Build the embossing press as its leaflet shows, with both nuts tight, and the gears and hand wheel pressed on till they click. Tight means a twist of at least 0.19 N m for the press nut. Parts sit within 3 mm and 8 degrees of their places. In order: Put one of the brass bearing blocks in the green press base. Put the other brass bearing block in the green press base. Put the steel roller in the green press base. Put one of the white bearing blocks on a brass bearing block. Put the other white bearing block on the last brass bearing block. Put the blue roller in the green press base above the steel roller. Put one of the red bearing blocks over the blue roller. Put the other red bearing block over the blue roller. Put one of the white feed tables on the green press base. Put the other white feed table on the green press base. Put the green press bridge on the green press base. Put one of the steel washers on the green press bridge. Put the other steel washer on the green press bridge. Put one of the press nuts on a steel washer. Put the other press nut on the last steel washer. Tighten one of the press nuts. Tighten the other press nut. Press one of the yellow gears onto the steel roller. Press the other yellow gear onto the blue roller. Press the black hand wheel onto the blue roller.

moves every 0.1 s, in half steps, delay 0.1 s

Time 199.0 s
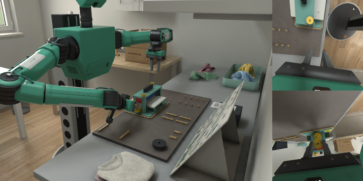C521 R500617498545550574414500552031e388569432 L532594582500600500418500558036e557549671

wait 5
R500496504
R502496508
R503496510497498499500
R504496512
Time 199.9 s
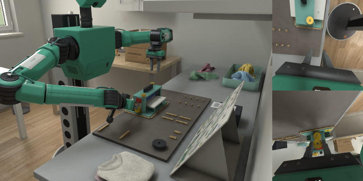C521 R500617499545550574414500551031e389569432 L532594582500600500418500558036e557549671

R505496513
R506498512
R505498511
R505498509
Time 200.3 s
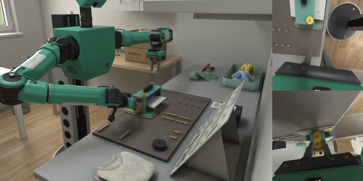C521 R502617501544551574414501551031e391569432 L532594582500600500418500558036e557549671

hold
R499498503
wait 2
R504498512
R513498525
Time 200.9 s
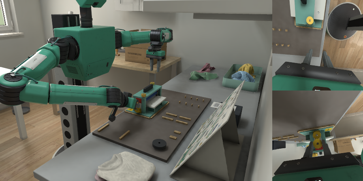C521 R502617502544551574414501551031e392569432 L532594582500600500418500558036e557549671

R517498534
R516498532
R513498525
R511498521
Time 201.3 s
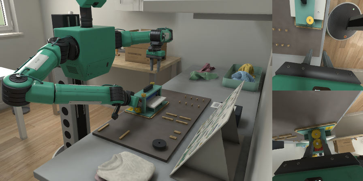C521 R505617507544551574414501551031e397570432 L532594582500600500418500558036e557549671

R509498522502500499500
hold
hold
R504498512
